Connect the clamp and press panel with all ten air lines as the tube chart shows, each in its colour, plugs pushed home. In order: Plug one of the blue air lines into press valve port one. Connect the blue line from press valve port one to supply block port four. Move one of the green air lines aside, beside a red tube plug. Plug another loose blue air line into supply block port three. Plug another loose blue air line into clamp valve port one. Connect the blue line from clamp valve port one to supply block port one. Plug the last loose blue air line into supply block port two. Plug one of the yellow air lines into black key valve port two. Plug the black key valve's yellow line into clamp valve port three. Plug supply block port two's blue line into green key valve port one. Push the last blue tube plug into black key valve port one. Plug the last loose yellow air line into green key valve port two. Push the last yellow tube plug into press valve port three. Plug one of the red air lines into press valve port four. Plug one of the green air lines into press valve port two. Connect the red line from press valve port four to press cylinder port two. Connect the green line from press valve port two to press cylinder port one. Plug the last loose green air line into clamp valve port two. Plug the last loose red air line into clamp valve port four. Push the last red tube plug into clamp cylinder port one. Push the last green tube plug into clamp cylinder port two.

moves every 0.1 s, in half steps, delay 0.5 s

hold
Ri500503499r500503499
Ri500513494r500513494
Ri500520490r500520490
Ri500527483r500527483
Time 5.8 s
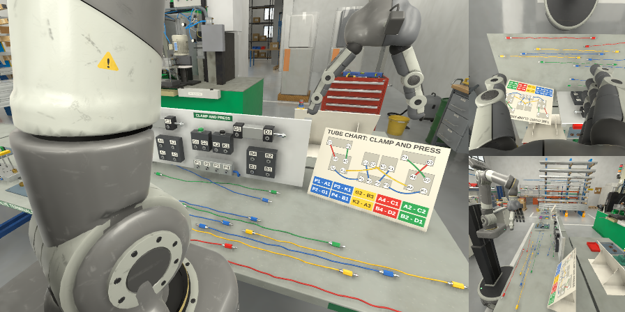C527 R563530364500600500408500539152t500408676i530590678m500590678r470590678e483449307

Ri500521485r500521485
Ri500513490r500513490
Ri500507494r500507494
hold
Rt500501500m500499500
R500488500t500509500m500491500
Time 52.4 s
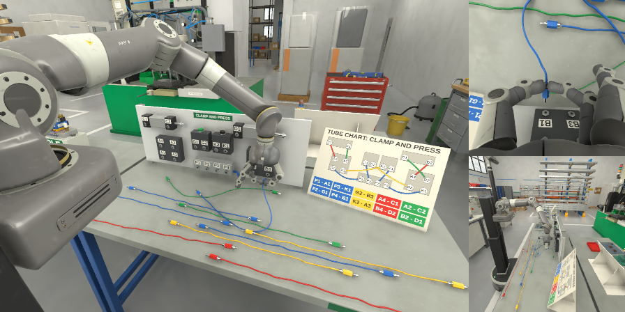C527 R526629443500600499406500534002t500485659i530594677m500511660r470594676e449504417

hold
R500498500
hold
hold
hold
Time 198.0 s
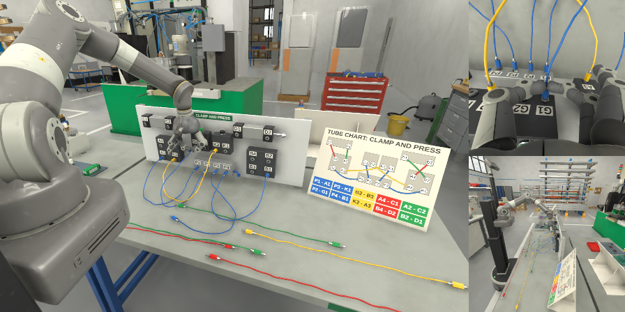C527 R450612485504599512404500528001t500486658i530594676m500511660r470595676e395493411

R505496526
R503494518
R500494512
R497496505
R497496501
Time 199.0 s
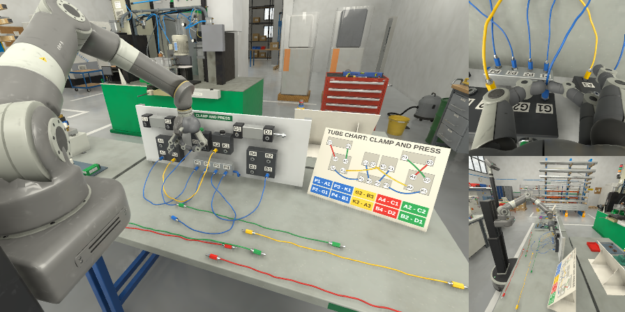C527 R450611486503599513404500529002t500486658i530594676m500511660r470595676e395492411

Rt500498500m500501500
Rt500497500m500503500
Rt500496500m500505500
Rt500495500i500509496m500506500r500509496
Ri500519490r500519490
Rt500496500i500517490r500522486
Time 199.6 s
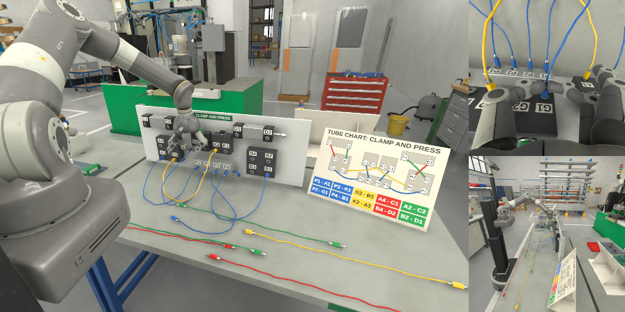C527 R450611486503599513404499528002t500485658i530594676m500511661r470595676e395492410

Rt500500499i500516489r500517487
Rt500501500i500512491r500511491
R499492497i500511492r500508494
R498478492i500506496
R493466477i500503497
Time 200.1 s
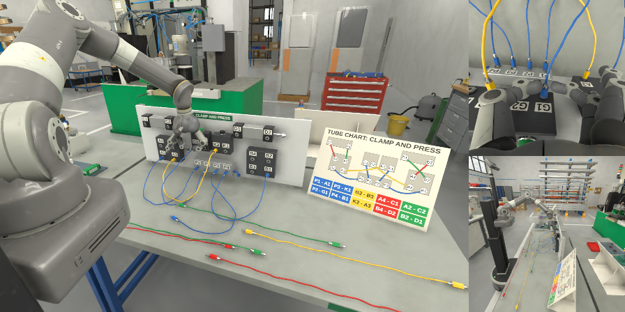C527 R450611486503599514404499528014t500480658i530607670m500517660r470608670e395492410

R485464456498496499500
R481476432497484501500i500501499
R481496413496468502500i500505496
R486518405494452501500i500505496
R490534405492442502500i500502498r500500499
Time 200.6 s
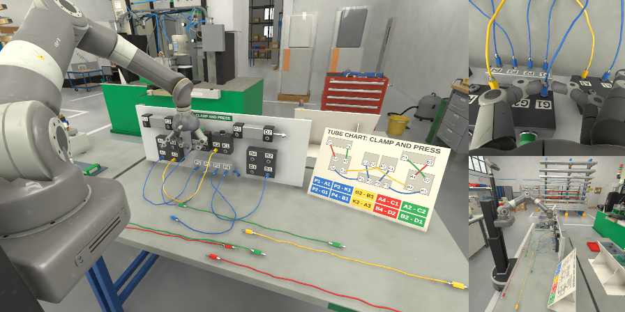C527 R449608485503599514404499528014t500480658i530624657m500518661r470625657e394490409

R490542409490438501500e525476490
R492544413491434499500i500501499r500502498e524484496
R495544417491434499500
R494550414491434499500
R492552413492438498500
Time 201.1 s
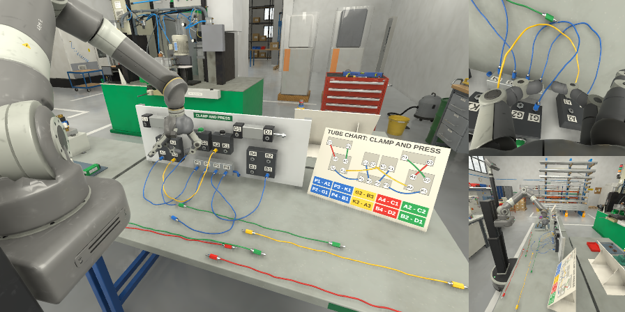C527 R445606463499599511400499499014t500480658i530625657m500518661r470624657e391477400

R493552411492446498500
R494552419495460497500
R493550428498478499500
R497544444498492499500
R499542464
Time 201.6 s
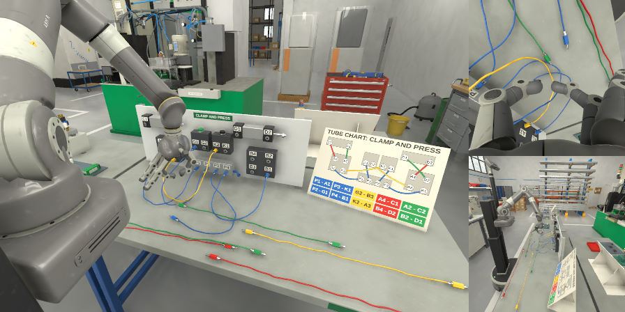C527 R443618441496600502416498446014t500480658i530623658m500518661r470623659e397473399

R497532482
R500516493
hold
hold
hold
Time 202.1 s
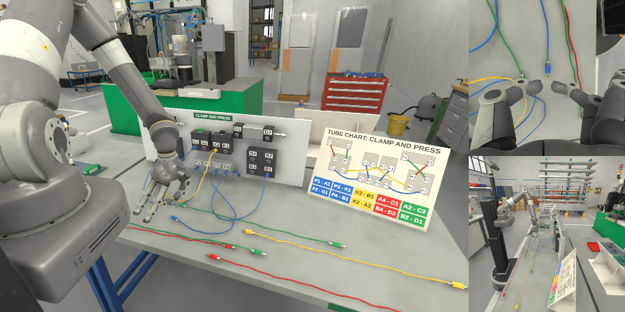C527 R441632421498600498437497422014t500480658i530623658m500518661r470623658e402475402

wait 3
R509522496500496500500
R517544492500492500500
R514556492500492500500
R508556495502494501500
R502544497502496501500
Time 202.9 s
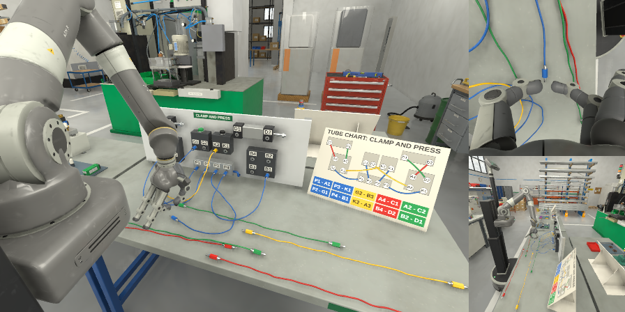C527 R441636418498600497437496423014t500480658i530623658m500518661r470623658e404477404

R502530501
R501516503500500500500
hold
hold
hold
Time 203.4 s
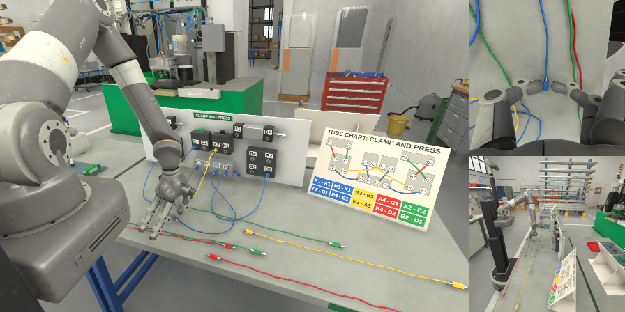C527 R443648417498600497441496419014t500480658i530623658m500518661r470623658e412486410

hold
hold
hold
Rt500505500i500501499m500494500r500502498
hold
Rt500505500m500494500
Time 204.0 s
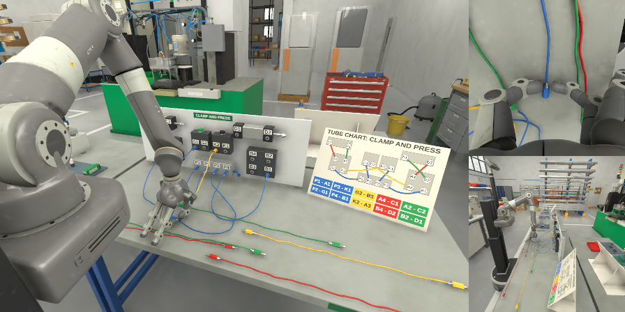C527 R443652417498600497442496419014t500480658i530623658m500518661r470623658e414489412

Rt500504500i500502498m500494500r500502498
Rt500499499m500498499
Rt500504496i500500499m500491494r500500499
Rt500509493i500497503m500483488r500497502
Rt500513491i500494505m500479485r500494505
R500496500t500513492i500493505m500481487r500494505
R500488500t500514492i500492506m500480487r500495503
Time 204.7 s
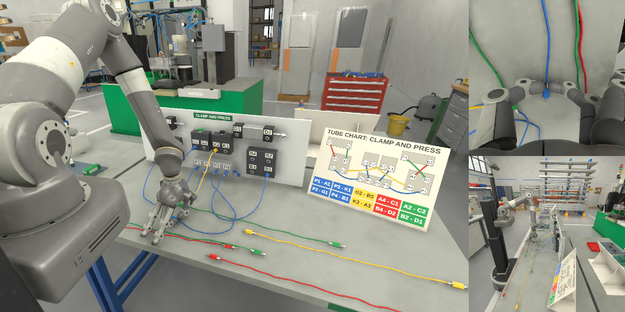C527 R443652417498600497442496419004t500485659i530622659m500512661r470622659e414489412

R500472500i500493505r500496503
R501458498i500493505r500496503
R507442507500508500500i500495503m500479487r500495503
R518426520500524500500r500498501
R532424536500540500500e457468474
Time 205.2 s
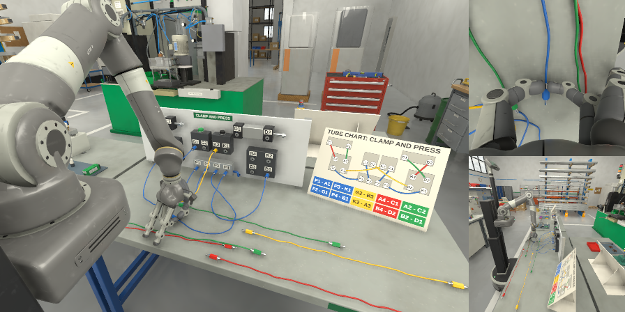C527 R443652417498600497442496419002t500485657i530615665m500510659r470614666e414489412

R547432550501554498500i500497502r500497502e463488484
R552440560499562497500
R556446562499566497500
R556452562501568498500
R556454562501568498500i500501499r500501499
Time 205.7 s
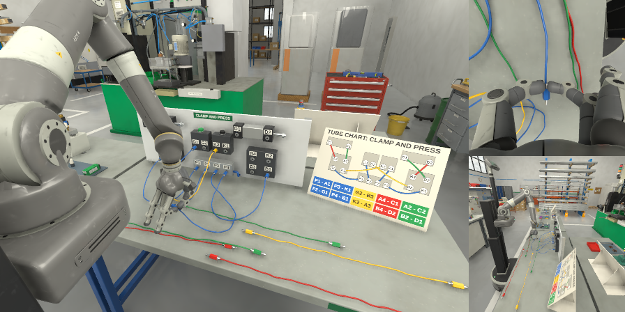C527 R445638419497600498435497424002t500485658i530606671m500510660r470606671e409479406

R558454566499566497500
R560456570499566497500i500500499r500500499
R561458573501560498500i500498501r500497501
R558466573500546500500i500496502r500495502
R550478568500530500500i500495502r500494503
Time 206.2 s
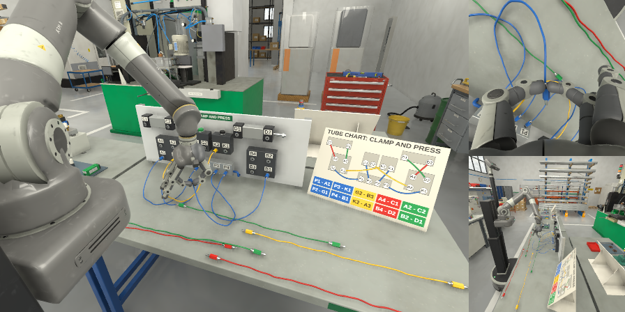C527 R459621434498600500404498472002t500485658i530603673m500510660r470604673e404478404

R537498562r500494503
R524512552i500496501r500495502
R516516538i500497501
R510512522
R504506509
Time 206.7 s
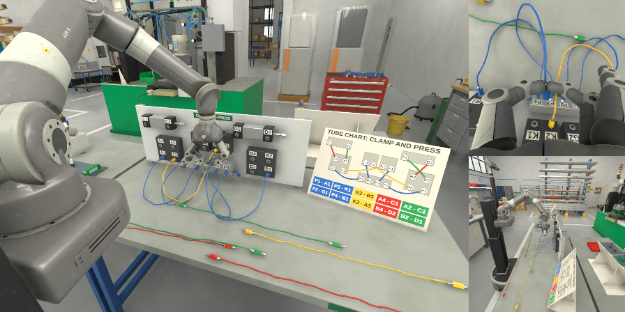C527 R476610454499600500404499528002t500485658i530602673m500510660r470601673e408484409

R500500504
hold
hold
hold
hold
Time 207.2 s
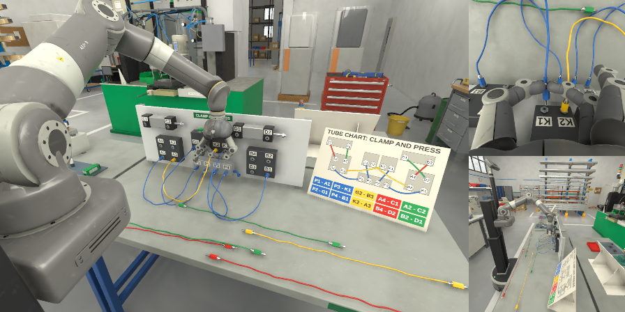C527 R482612466499600499406500534002t500485658i530595676m500510660r470594676e415493414

hold
R507504511501504498500
R514508520501508498500
R511508516501506498500
R506504509t500514491m500478485
R501502506
R501504506
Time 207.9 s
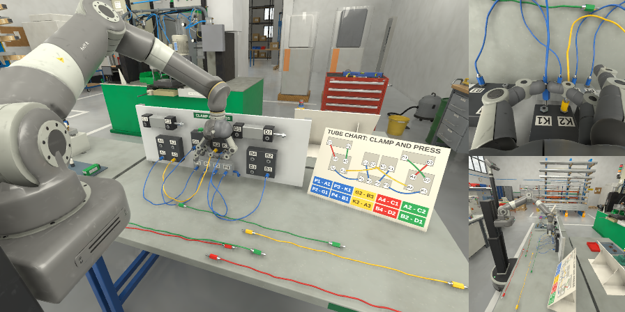C527 R482612466500600500406500533002t500485658i530595676m500510660r470594676e415493414

R502502508
R502498508503498499500
R499490509509494496500
R496484510515490495500
R496484510512492496500
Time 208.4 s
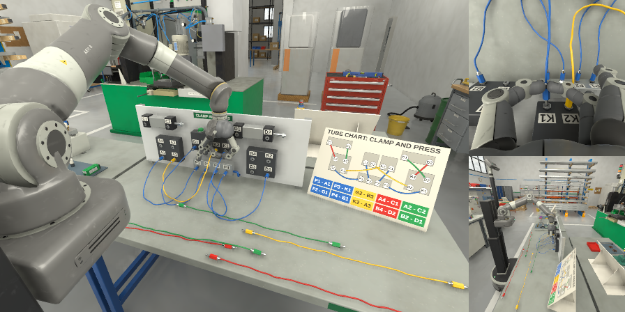C527 R485613470501600501407500537002t500485658i530595676m500510660r470594676e417496415

hold
hold
hold
hold
hold
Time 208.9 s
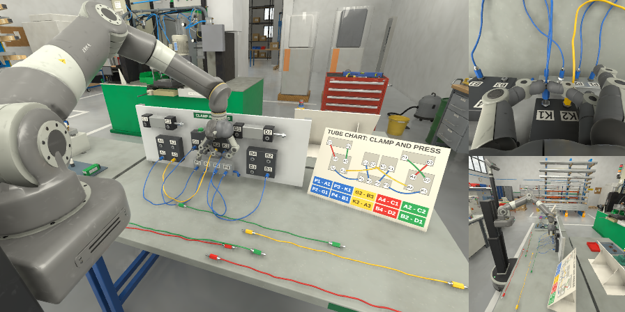C527 R485612471502600506406500533002t500485658i530595676m500510660r470594676e415494414

hold
hold
R502494508503498499500
R503494514506496499500
R504494517508494498500
R503496514508494498500
